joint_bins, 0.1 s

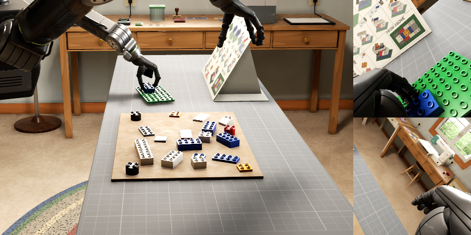R joints -30 131 33 89 109 -52 26, 580 -339 297, 0 0 -100, 100 0 0, 81, tips 13 -10 103, 18 89 104, 3 90 105, -11 90 102, -24 88 86. L joints 101 55 -121 107 53 -46 66, 559 242 37, 0 0 -100, -100 8 0, 26, tips 13 -18 104, 20 -56 105, 6 -56 105, -9 -36 47, -18 -35 43. Torso joints 644. Base. Camera -103 -1527 565, 38 87 -32, 92 -40 0

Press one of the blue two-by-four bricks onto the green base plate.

128 128 128 128 128 128 128 255 128 128 128 128 128 128 128 128 128 128 128 128 128 128 128 130 128 128 127 135 133 116 32 128 128 128 128 128 128 128 128 128 128 128 128 128 128 128 128 128 128 128
